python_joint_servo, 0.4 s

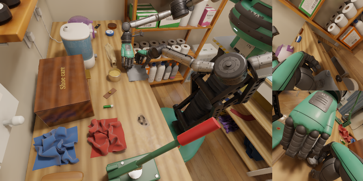R joints 27 39 -31 60 88 -74 -101, 453 -295 23, 8 3 -100, 0 100 3, 29, tips 15 25 124, 21 69 125, 4 68 125, -12 69 121, -27 70 110. L joints 43 -15 -84 50 47 -33 -27, 367 -281 29, 26 -4 -96, 0 100 -5, 28, tips 15 -25 124, 21 -68 126, 4 -68 125, -12 -68 122, -27 -70 109. Torso joints 441. Base. Camera 647 362 614, -24 -58 -78, -96 27 10
right.servo_j([0.472, 0.684, -0.539, 1.055, 1.541, -1.287, -1.759])
right.gripper.move(0.029)
right.move_thumb(0.015, 0.025, 0.124)
right.move_index(0.021, 0.069, 0.125)
right.move_middle(0.004, 0.068, 0.125)
right.move_ring(-0.012, 0.069, 0.121)
right.move_little(-0.027, 0.070, 0.110)
left.servo_j([0.758, -0.263, -1.470, 0.878, 0.812, -0.584, -0.479])
left.gripper.move(0.028)
left.move_thumb(0.015, -0.025, 0.124)
left.move_index(0.021, -0.068, 0.126)
left.move_middle(0.004, -0.068, 0.125)
left.move_ring(-0.012, -0.068, 0.122)
left.move_little(-0.027, -0.070, 0.109)
torso.move(0.441)
base.move(0.000, 0.000, 0.000)

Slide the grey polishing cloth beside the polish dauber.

right.servo_j([0.479, 0.777, -0.527, 1.119, 1.610, -1.338, -1.740])
right.gripper.move(0.040)
right.move_thumb(0.015, 0.019, 0.124)
right.move_index(0.021, 0.075, 0.125)
right.move_middle(0.004, 0.075, 0.125)
right.move_ring(-0.012, 0.075, 0.121)
right.move_little(-0.028, 0.077, 0.110)
left.servo_j([0.846, -0.104, -1.522, 1.174, 0.798, -0.680, -0.297])
left.gripper.move(0.039)
left.move_thumb(0.015, -0.020, 0.124)
left.move_index(0.021, -0.074, 0.126)
left.move_middle(0.004, -0.075, 0.126)
left.move_ring(-0.012, -0.075, 0.122)
left.move_little(-0.027, -0.077, 0.109)
